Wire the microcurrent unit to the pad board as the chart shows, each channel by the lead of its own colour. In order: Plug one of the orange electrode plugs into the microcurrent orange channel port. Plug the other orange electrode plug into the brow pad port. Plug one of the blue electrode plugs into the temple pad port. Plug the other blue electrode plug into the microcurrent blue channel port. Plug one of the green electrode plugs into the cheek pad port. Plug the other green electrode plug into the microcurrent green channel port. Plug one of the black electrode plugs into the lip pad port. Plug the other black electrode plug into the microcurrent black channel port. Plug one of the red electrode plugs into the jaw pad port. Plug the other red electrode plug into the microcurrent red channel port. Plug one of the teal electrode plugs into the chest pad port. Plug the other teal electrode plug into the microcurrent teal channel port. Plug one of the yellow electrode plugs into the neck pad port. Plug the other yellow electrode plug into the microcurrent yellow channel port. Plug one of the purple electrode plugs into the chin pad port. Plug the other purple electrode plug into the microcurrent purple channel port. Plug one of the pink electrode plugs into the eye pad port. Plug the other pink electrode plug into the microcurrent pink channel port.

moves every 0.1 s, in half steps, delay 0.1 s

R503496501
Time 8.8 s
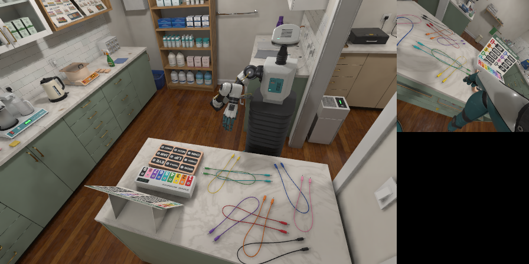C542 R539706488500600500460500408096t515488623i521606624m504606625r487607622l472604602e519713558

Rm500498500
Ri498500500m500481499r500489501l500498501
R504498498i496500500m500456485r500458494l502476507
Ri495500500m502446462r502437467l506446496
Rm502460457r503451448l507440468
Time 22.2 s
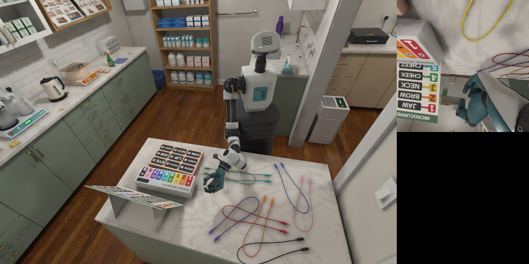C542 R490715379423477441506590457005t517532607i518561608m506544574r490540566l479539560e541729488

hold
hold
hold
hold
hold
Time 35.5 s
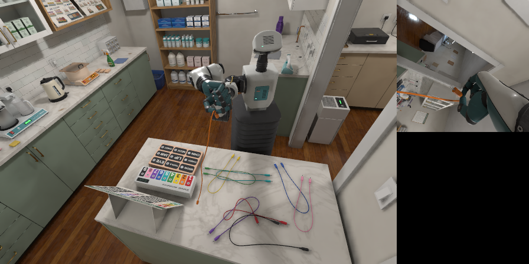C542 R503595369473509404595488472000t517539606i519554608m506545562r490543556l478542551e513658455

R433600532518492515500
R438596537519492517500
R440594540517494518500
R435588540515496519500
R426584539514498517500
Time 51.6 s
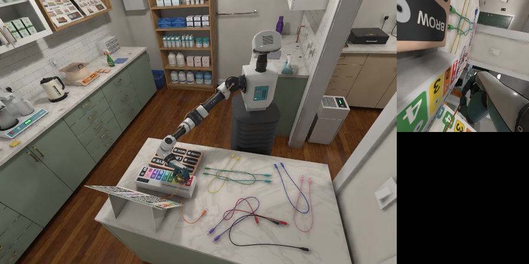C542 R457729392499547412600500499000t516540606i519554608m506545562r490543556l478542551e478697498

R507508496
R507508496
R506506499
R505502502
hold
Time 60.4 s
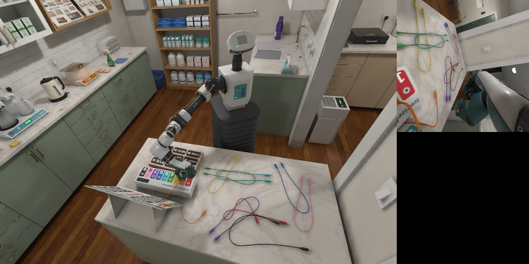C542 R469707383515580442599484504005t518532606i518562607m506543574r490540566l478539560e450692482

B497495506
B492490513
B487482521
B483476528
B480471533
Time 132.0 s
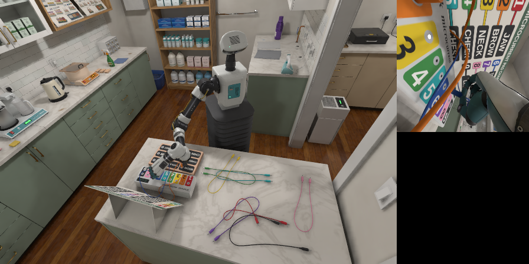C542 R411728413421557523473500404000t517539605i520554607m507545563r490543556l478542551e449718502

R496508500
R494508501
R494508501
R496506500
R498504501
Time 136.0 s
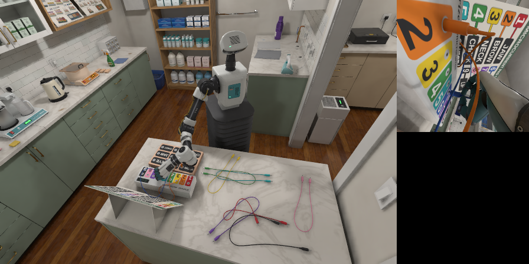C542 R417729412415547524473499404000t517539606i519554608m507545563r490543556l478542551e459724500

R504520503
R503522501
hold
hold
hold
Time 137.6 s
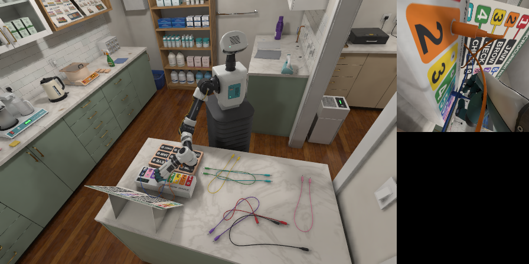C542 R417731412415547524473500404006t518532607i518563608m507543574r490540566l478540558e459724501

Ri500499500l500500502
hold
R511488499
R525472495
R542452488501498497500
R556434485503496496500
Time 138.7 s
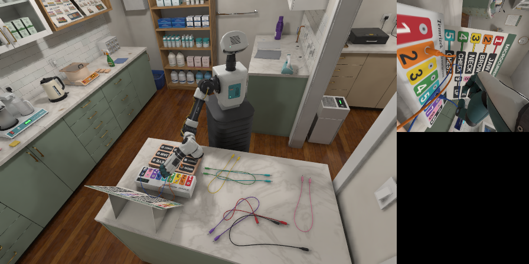C542 R430715408418555513493514401005t518532607i518562608m507543574r490540566l478540559e461721493

R521474493520466487500
R521476493521464488500
R520478491521464488500
R517482493521464488500
R515484494522466490500
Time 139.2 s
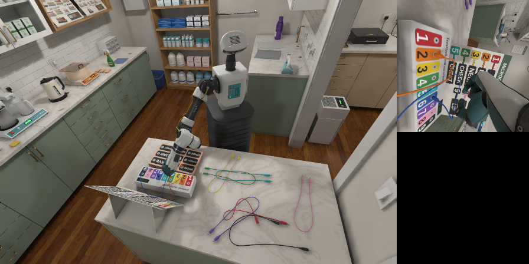C542 R434711406420561501521529406005t518532607i518562608m507543574r490540566l478540559e454715492

R514484497520466491500
R514484497520464491500
R512486498519464489500
R511486499519464489500
R509486500521466488500
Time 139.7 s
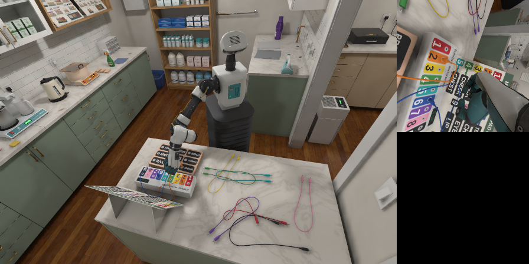C542 R437709404426567489548541423005t518532607i518562608m507543574r490540566l478540559e446707491

R507486501521466488500
R505486502520466487500
R504486503517464486500
R500484504516470487500
R501486506512478489500
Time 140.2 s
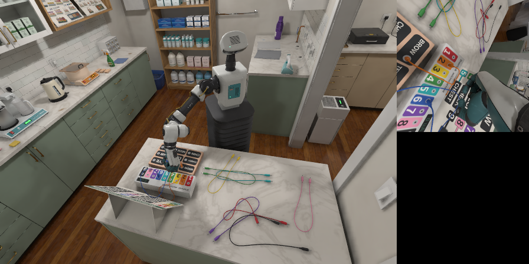C542 R438707404438577481573546449005t518532607i518562608m507543574r490540566l478540559e439697490

R501490506507486492500
hold
hold
R503496501
hold
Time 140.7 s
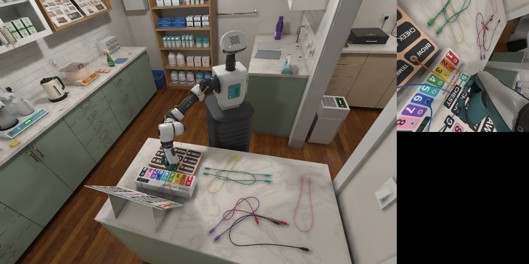C542 R438706405441579480576545453005t518532607i518562608m507543574r490540566l478540559e437694491

hold
B500500501
B499499508
B497497520
B495495536
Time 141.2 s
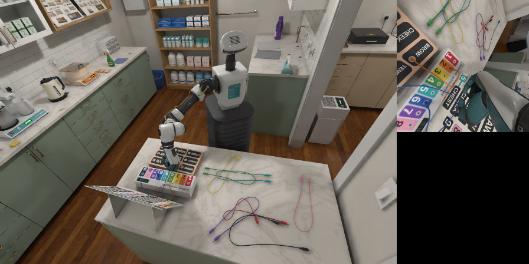C542 R442706402442579479577545455005t518532607i518562608m507543574r490540566l478540559e438694488

B494493550
B492491562
B491490570
B491489576
B491489577
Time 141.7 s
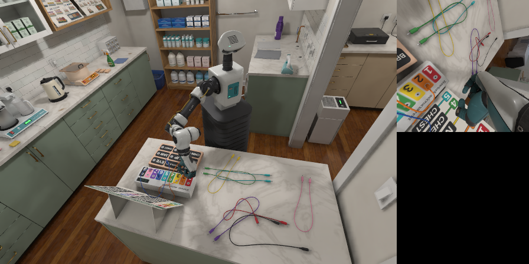C542 R470706386448579467585545473005t518532607i518562608m507543574r490540566l478540559e448694469

B491489575
B491490569
B492492561
B494493550
R502496504500500500500 B496495537
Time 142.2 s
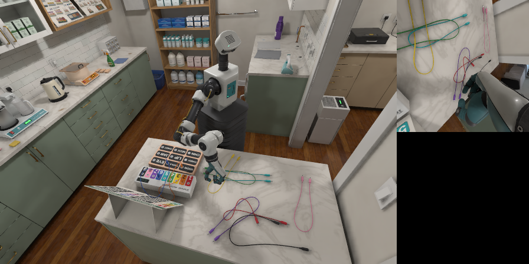C542 R504706377457579455589545493005t518532607i518562608m507543574r490540566l478540559e464695452

B497497521
hold
hold
hold
hold
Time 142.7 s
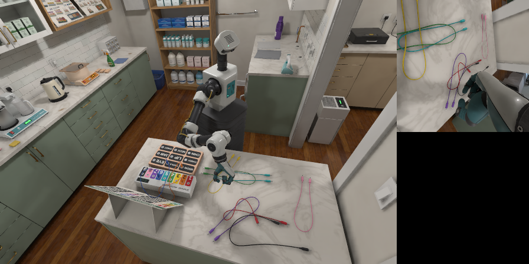C542 R510706376459579454589545497005t518532607i518562608m507543574r490540566l478540559e466695450

R501496502
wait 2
R503504505503494501500
R504512511508486502500
R505524518514474504500
R507530521516466505500
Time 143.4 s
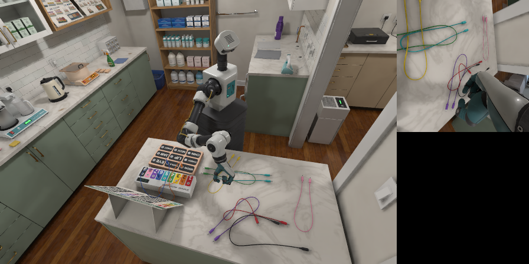C542 R510708377461580454589546503005t518532607i518562608m507543574r490540566l478540559e466695450

R506536527518462504500
R505538529518462504500
R500538532518462504500
R499538535520464503500
R496540539519464501500
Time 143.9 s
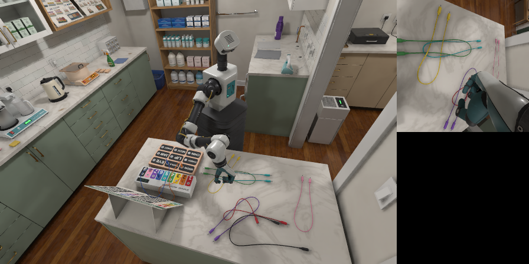C542 R511718383472585456581546537005t518532607i518562608m507543574r490540566l478540559e464695451

R494540542521464500500
R490540544521462500500
R487538546522462499500
R484540550522464499500
R481538552522466499500
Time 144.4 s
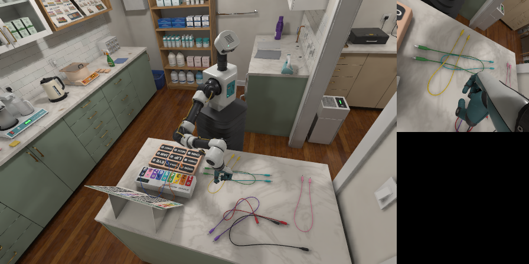C542 R509729394485593465563536569005t518532607i518562608m507543574r490540566l478540559e459693454

R480538555524466498500
R477536558524464498500
R475534562525466495500
R472532566527466494500
R469528568528468496500
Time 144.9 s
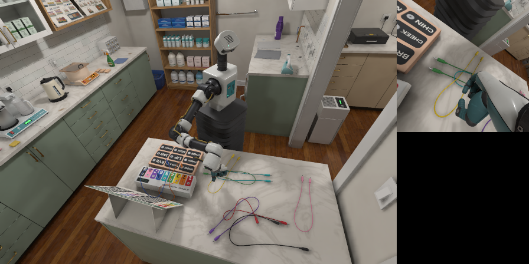C542 R504738407494598479543521588005t518532607i518562608m507543574r490540566l478540559e452690456

R469526568528470496500
R474520560525476495500
R480512547520482496500
R489504529512490498500
R494502517506494499500
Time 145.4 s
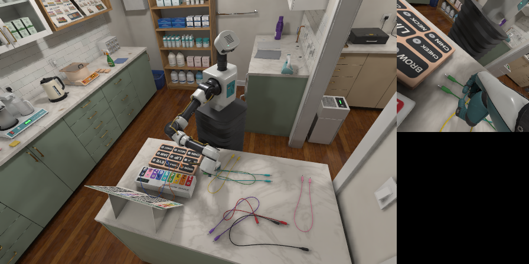C542 R498744421500600499523501597005t518532607i518562608m507543574r490540566l478540559e448686458

R498498508
hold
hold
hold
R489512504502502499500
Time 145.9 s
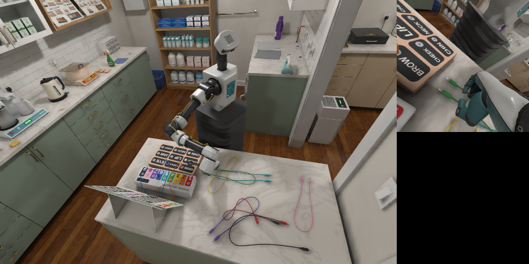C542 R498744422500600500522500597005t518532607i518562608m507543574r490540566l478540559e447685458

R477528508503504501500
R479538507
R491536505
R499522503
R501508502
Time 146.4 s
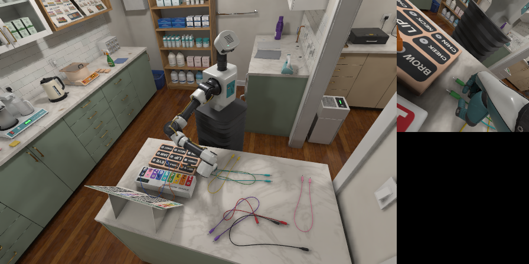C542 R494752423500600501524499597005t518532607i518562608m507543574r490540566l478540559e447688460

hold
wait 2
R501498502
R501504502
R501508502
R501510502
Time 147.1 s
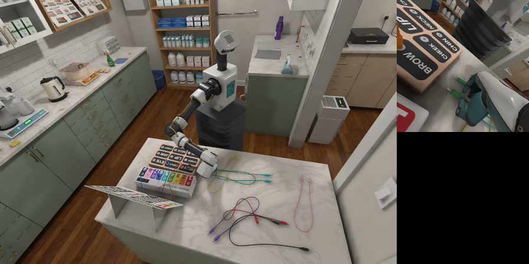C542 R494753423500600501524499597005t518532607i518562608m507543574r490540566l478540559e447690461

R501510502
R501510502
R501496502
hold
hold
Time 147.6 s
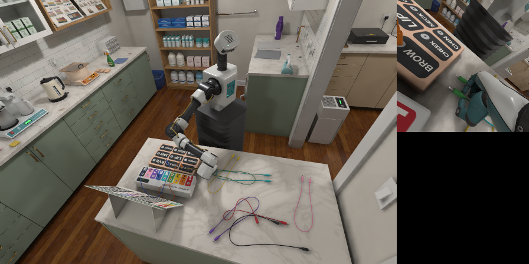C542 R494754423500600501524499597005t518532607i518562608m507543574r490540566l478540559e448691461

hold
hold
hold
Rt500502500i500497500
Rt500504500i501495500
Rt500504500i501495500
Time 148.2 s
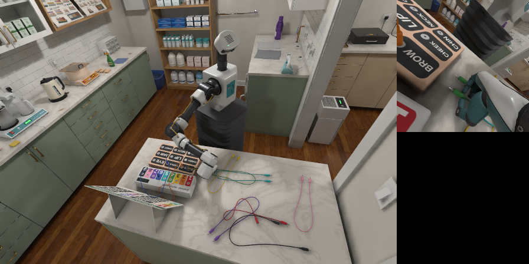C542 R494754423500600501524499597003t518533607i518560608m507543574r490540566l478540559e448691461

Ri501495500
Rt500499500i500499500
R501498502t500501498i500497498m500500499r500500499l501500499
Rt500504497i500495497m500500497r500500497l501500497
R501500502t501505497i501494497
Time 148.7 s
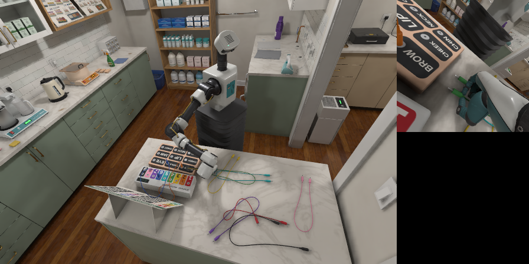C542 R494754423500600501524499597000t518536606i519555607m507543573r490540565l479540559e448691461

Rt501505498m500500497r500500497l501500497
Rm500500497r500500497
R501500502t501506498i501495498m500500497l501501498
Rt500505498m500500497r500500497l500500498
Rm500500497l500500498
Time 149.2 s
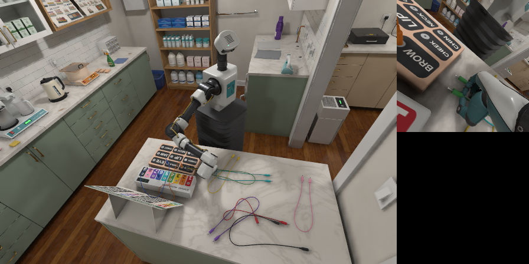C542 R494755423500600501524499597000t518537606i519554607m507543568r490540561l479540555e448692461

R501498502t501506497i501494497m500500497r500501497l500500498
Rt501508497i501493497m500500497l500501498
Rt501509496i501492496
Rt501508496m500501498r500501499l500501499
Rt501509496i501491496l500501499
